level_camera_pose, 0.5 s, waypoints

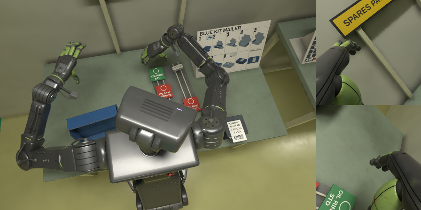R -17 948 590, 0 100 0, -98 0 -22, 96, tips 15 -18 120, 21 110 122, 4 112 122, -12 113 119, -28 110 98. L -344 778 473, 20 80 56, -25 59 -76, 96, tips 15 36 106, 21 -130 107, 4 -131 108, -12 -131 104, -30 -124 84. Base. Camera 1945, 0 94 34, 100 0 0
R496737398500600500402500478096t500500500i500500500m500500500r500500500l500500500 L414695368520580556475559424096t500500500i500500500m500500500r500500500l500500500 B500500500

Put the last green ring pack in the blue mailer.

R498780402500600501402500479096i500504498r499500500 Lt500500499l500498499
